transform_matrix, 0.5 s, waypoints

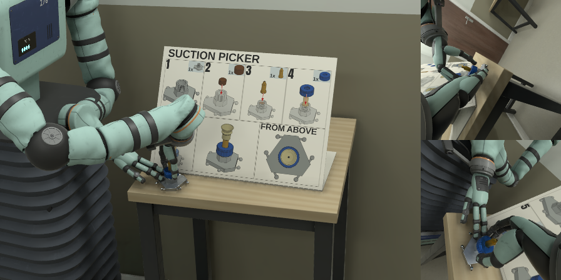R 407 -2 39, 0 1 -100, -65 76 0, 39, tips 13 14 104, 20 65 105, 5 66 106. L 305 6 -15, 11 24 -97, -99 -1 -11, 25, tips 47 -87 63, 22 -121 81, 4 -129 86. Base. Camera 1040 -1273 827, -34 82 -45, 93 36 -5
right matrix: -0.761 -0.648 0.004 0.407 -0.648 0.761 0.009 -0.002 -0.009 0.005 -1.000 0.039; gripper: 0.039; thumb: 0.013 0.014 0.104; index: 0.020 0.065 0.105; middle: 0.005 0.066 0.106
left matrix: 0.040 -0.994 0.106 0.305 -0.971 -0.014 0.237 0.006 -0.234 -0.113 -0.966 -0.015; gripper: 0.025; thumb: 0.047 -0.087 0.063; index: 0.022 -0.121 0.081; middle: 0.004 -0.129 0.086
base: 0.000 0.000 0.000

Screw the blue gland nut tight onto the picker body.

right matrix: -0.763 -0.647 0.002 0.409 -0.647 0.763 0.005 -0.003 -0.005 0.003 -1.000 0.037; gripper: 0.028; thumb: 0.013 0.020 0.104; index: 0.020 0.060 0.105; middle: 0.005 0.060 0.105
left matrix: 0.015 -1.000 0.000 0.301 -0.966 -0.014 0.258 0.009 -0.258 -0.004 -0.966 -0.032; gripper: 0.010; index: 0.027 -0.092 0.101; middle: 0.006 -0.115 0.099
